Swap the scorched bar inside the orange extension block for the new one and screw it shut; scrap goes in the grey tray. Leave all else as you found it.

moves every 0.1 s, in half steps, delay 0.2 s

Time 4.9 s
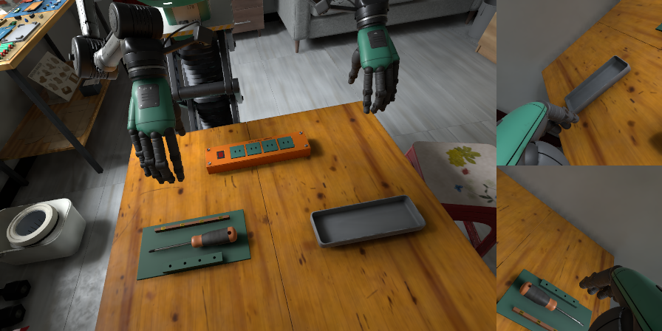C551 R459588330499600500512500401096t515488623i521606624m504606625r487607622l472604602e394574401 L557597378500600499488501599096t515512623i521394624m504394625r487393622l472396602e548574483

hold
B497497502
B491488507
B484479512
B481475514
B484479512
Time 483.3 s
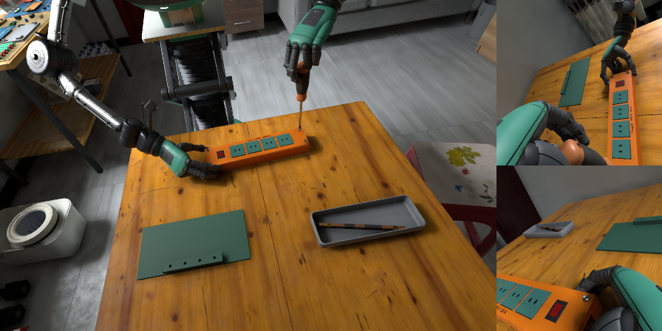C551 R460635367574556537543502410068t515507625i524591625m506590625r490543556l478542551e350580419 L522586386503600495558503581024t516472624i523435625m506433626r490457556l479462554e563531487

L495498496499408497500
L496498494499406497500
L499498493499402497500
L499498493500394496500e505464392
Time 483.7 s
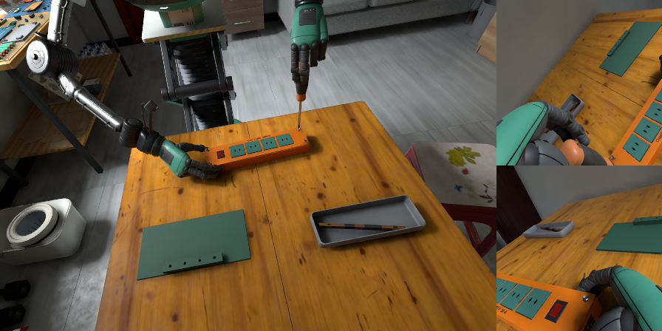C551 R460635367574556537543502410068t515507625i524591625m506590625r490543556l478542551e350580419 L522586386505600498489503599024t516472624i523435625m506433626r490457556l479462554e563530484

L501496492500386496500
L504494491500382494500
L502498494501382496500e461458357
L502498494501386496500
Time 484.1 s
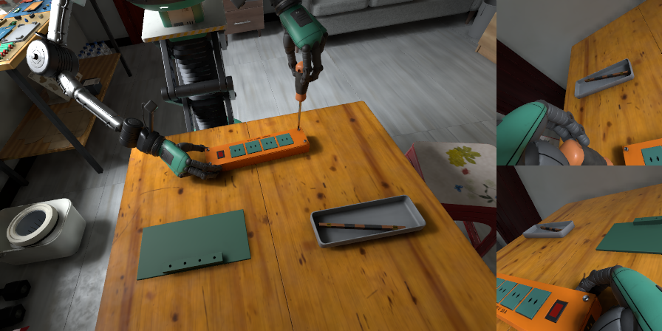C551 R460635367574556537543501410068t515507625i524591625m506590625r490543556l478542551e350580419 L522586384505600502422503562024t516472624i523435625m506433626r490457556l479462554e562523461

L504496495502394494500e456480400
L503498499501408496500
L503496499501424496500e468486446
L503498499503444499500e476482464
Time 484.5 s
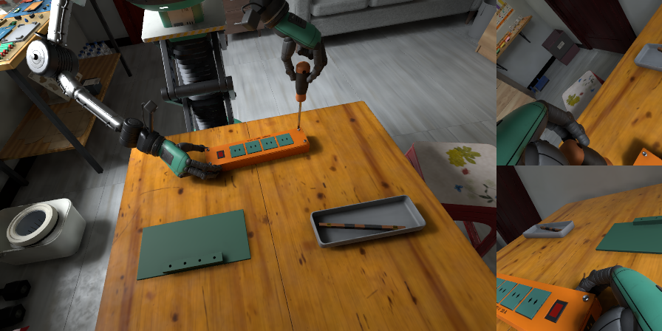C551 R460635367574556537543502410068t515507625i524591625m506590625r490543556l478542551e350580419 L523586384503600505400503496024t516472624i523435625m506433626r490457556l479462554e554519441

L503496499503462499500
L502498501501480498500
hold
L499500502500500500500
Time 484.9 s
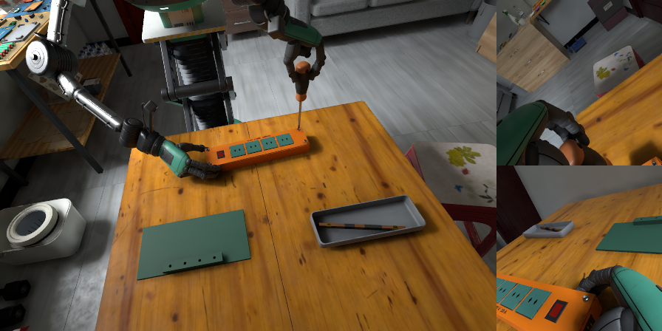C551 R460635367574556537543502410068t515507625i524591625m506590625r490543556l478542551e350580418 L523586384502600506404504473024t516472624i523435625m506433626r490457556l479462554e550517436

hold
hold
L501500498502502501500
L503502499
L502504501502502501500
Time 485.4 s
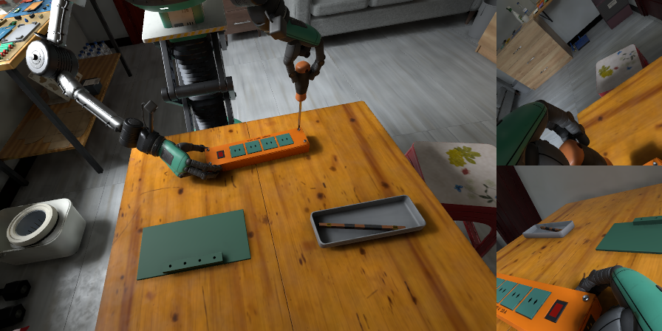C551 R460635367574556537543502410068t515507625i524591625m506590625r490543556l478542551e350580418 L523586384502600507404504474024t516472624i523435625m506433626r490457556l479462554e550517435

L500506500
L500508500
L500508500
hold
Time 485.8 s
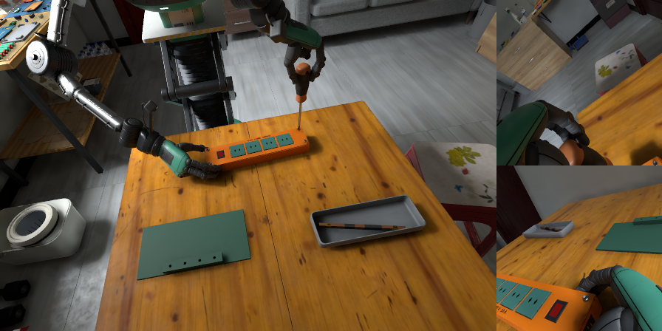C551 R460635367574556537543502410068t515507625i524591625m506590625r490543556l478542551e350580418 L523587384502600507403504474024t516472624i523435625m506433626r490457556l479462554e550518435

hold
L500506500500510500500
L499504502500520500500
L497504501500534500500
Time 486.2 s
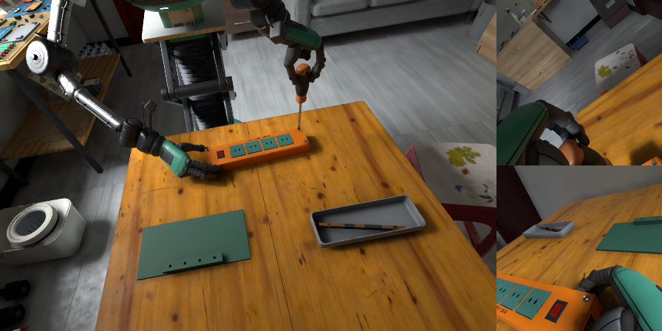C551 R460635367574556537543502410068t515507625i524591625m506590625r490543556l478542551e350581419 L523587384502600507402504478024t516472624i523435625m506432626r490457556l479462554e550518435

L497504501500546500500e514494523
L497504503499564502500
L496506505501578503500e528496552
L496506505502592501500
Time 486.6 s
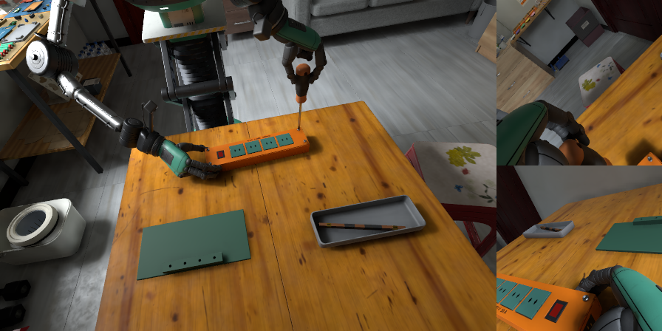C551 R460635367574556537543502410068t515507625i524591625m506590625r490543556l478542551e350581418 L523587384504600505401503514024t516472624i523435625m506433626r490457556l479462554e553517440

L493506506500602500500
L493506508499606502500
L496506509499608502500
L498506510499608502500
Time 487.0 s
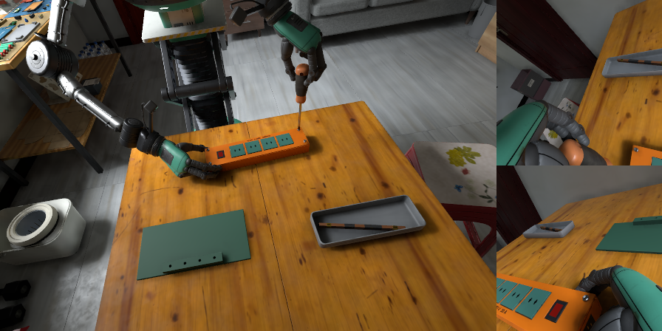C551 R460635367575556537543501410068t515507625i524591625m506590625r490543556l478542551e350581419 L522587384507600503427503568024t516472624i523435625m506433626r490457556l479462554e561520457

L498506510499608502500
L499506508499604502500
L503506508499598502500
L503506508499592504500
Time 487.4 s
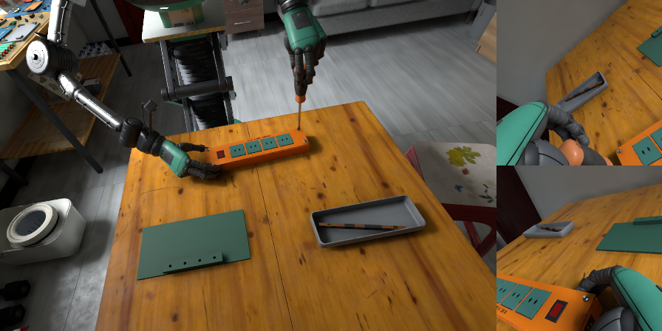C551 R460635367574556537543501410068t515507625i524591625m506590625r490543556l478542551e350581419 L521587386507600498492503600024t516472624i523435625m506433626r490457556l479462554e564530482

L504506506499588504500
L505506504499586504500
L507506503499584502500
L506506502499576502500
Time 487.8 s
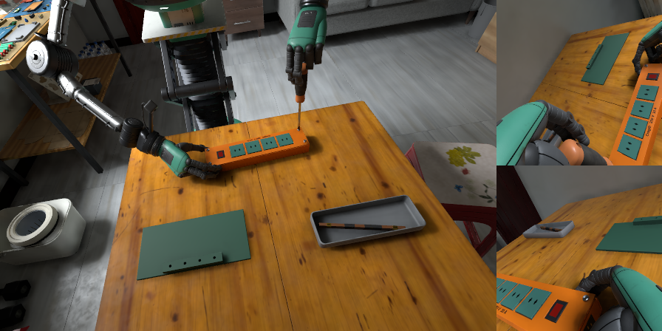C551 R460635367574556537543501410068t515507625i524591625m506590625r490543556l478542551e350581419 L522587387504600494552503586023t517472624i523435625m506433626r490457556l479462554e563532488

L504504501499560502500
L502504501499542502500
L500504500499524502500
hold
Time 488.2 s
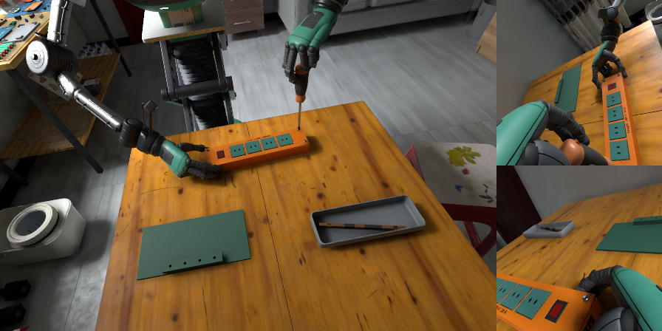C551 R460635367574556537543501410068t515507625i524591625m506590625r490543556l478542551e350580419 L523587387501600492583504555023t519471624i523435625m505433626r490457556l479462554e564530482

hold
L500504500502476501500
L498504499502454501500
L497502501500462500500
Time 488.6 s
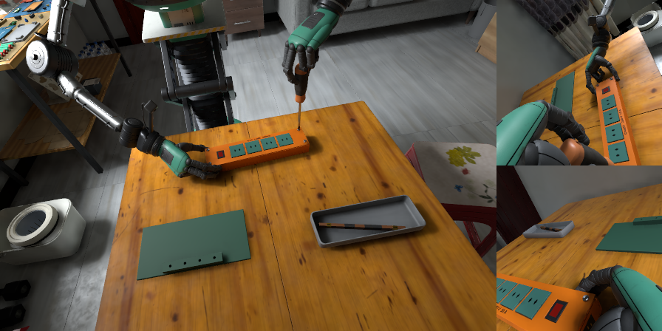C551 R460635367574556537543502410068t515507625i524591625m506590625r490543556l478542551e350580419 L523587387501600493581504558023t519471624i524435625m505433626r490457556l479462554e564530482

L497498501500484500500
L498494499
L501488498
L501482498500512500500
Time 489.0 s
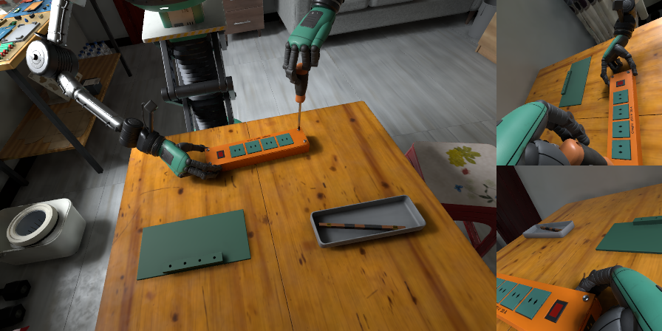C551 R460635367574556537543502410068t515507625i524591625m506590625r490543556l478542551e350580419 L522587387502600493570503571023t517471624i524435625m506432626r490457556l479462554e563531485

L501480496500516500500
L499482491500484500500
L499486487500444500500
L500490485501420498500
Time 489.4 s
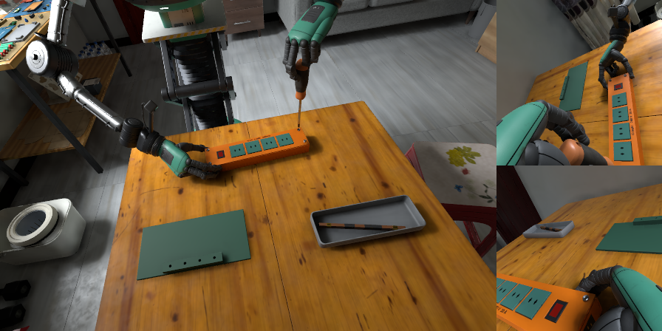C551 R460635367574556537543502410068t515507625i524591625m506590625r490543556l478542551e350580419 L522583385502600494567503574023t517471624i524435625m506432626r490457556l479462554e563530484

L498492484501412498500
L499490480499408497500
L500492478498404499500
L503492477499402497500
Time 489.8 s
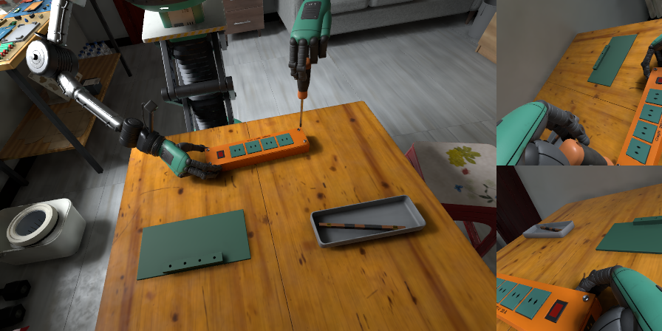C551 R460635367574556537543502410068t515507625i524591625m506590625r490543556l478542551e350580419 L523582382506600497512503599023t517471624i524435625m506432626r490457556l479462554e563530484

L503496475499394497500e498462393
L504496474501386496500e485452367
L507496473500382496500e470448356
Rt502529496i500484500m499484498 L508500475501382496500e454462358
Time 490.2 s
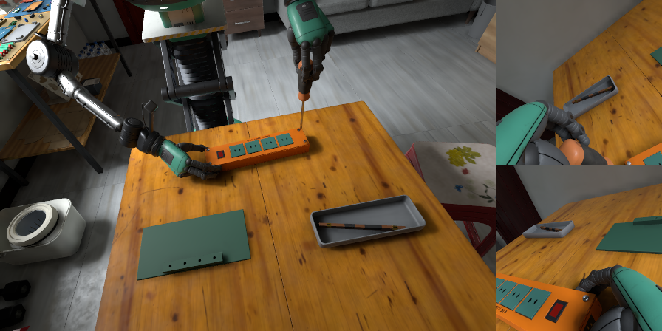C551 R460635367574556537543501410068t515507625i524591625m506590625r490543556l478542551e350580419 L523581377506600501441503580023t517471624i524435625m506432626r490457556l479462554e563523465

L509500478501384496500e449478376
L508502480501390496500e445492391
L509506484503404497500e448490414
L507506488503420499500e455484436
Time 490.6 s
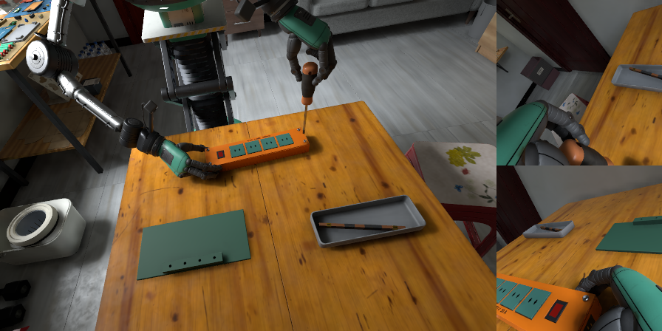C551 R460635367574556537543502410068t515507625i524591625m506590625r490543556l478542551e350580419 L525581373504600504403503523023t517471624i524435625m506432626r490457556l479462554e554518440

L506510491501440498500e464484455
L502512494501458498500e473486470
L501508496501478498500
hold
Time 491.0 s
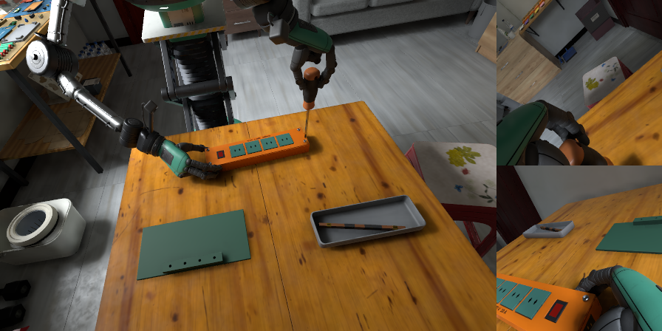C551 R460635367575556537543501410068t515507625i524591625m506590625r490543556l478542551e350580419 L526584371502600507403504476023t517471624i524435625m506432626r490457556l479462554e546515430

hold
hold
L499504502502500501500
L499508502
L498510499
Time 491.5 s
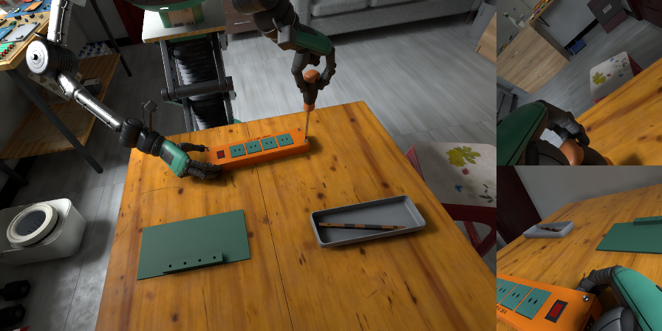C551 R460635367574556537543501410068t515507625i524591625m506590625r490543556l478542551e350580419 L526584371502600507403504475023t517471624i524435625m506432626r490457556l479462554e545515429

L500508500500502500500
L500508500
L500508500
hold
